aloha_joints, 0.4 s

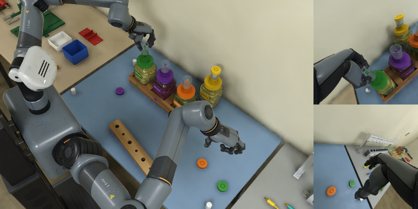R joints 131 113 -121 129 71 -85 82, 499 -420 251, -1 -1 -100, 71 -70 0, 85, tips 17 -4 124, 28 97 125, 6 98 124, -13 40 66. L joints 115 79 -95 104 -90 65 -128, 562 141 253, 1 -2 -100, -100 -1 -1, 26, tips 16 -24 123, 25 -67 124, 6 -67 124, -13 -42 57. Torso joints 549. Base. Camera -1 -706 1207, 35 47 -81, 81 -58 1
[2.009, 1.375, -1.664, 1.823, -1.569, 1.138, -2.228, 0.27, 0.016, -0.024, 0.123, 0.025, -0.067, 0.124, 0.006, -0.067, 0.124, -0.013, -0.042, 0.057, 2.287, 1.966, -2.106, 2.246, 1.244, -1.488, 1.425, 0.89, 0.017, -0.004, 0.124, 0.028, 0.097, 0.125, 0.006, 0.098, 0.124, -0.013, 0.040, 0.066, 0.549, 0.000, 0.000, 0.000]

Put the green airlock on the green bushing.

[1.999, 1.373, -1.668, 1.832, -1.581, 1.127, -2.216, 0.12, 0.023, -0.067, 0.103, 0.023, -0.044, 0.116, 0.006, -0.045, 0.114, -0.013, -0.042, 0.057, 2.287, 1.966, -2.106, 2.246, 1.244, -1.487, 1.424, 0.89, 0.017, -0.004, 0.124, 0.028, 0.097, 0.125, 0.006, 0.098, 0.124, -0.013, 0.040, 0.066, 0.549, 0.000, 0.000, 0.000]
